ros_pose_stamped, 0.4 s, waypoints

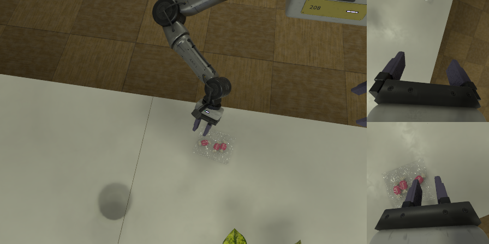R 476 -389 58, 60 -22 -77, -34 -94 0, 31. L 445 67 315, 3 -52 -86, -100 -8 2, 94. Base. Camera 969 -375 1160, -42 -7 -91, -16 99 0
right_pose: {position: {x: 0.4762, y: -0.3887, z: 0.0579}, orientation: {x: 0.926, y: -0.162, z: 0.335, w: 0.060}}
right_gripper: {position: 0.0315}
left_pose: {position: {x: 0.4450, y: 0.0674, z: 0.3154}, orientation: {x: 0.710, y: -0.651, z: 0.193, w: 0.188}}
left_gripper: {position: 0.0940}
base: {forward: 0.0000, left: 0.0000, turn_left: 0.000}

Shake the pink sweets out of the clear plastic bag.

right_pose: {position: {x: 0.4779, y: -0.3899, z: 0.0523}, orientation: {x: 0.926, y: -0.161, z: 0.336, w: 0.060}}
left_pose: {position: {x: 0.4449, y: 0.0672, z: 0.3154}, orientation: {x: 0.710, y: -0.651, z: 0.193, w: 0.188}}
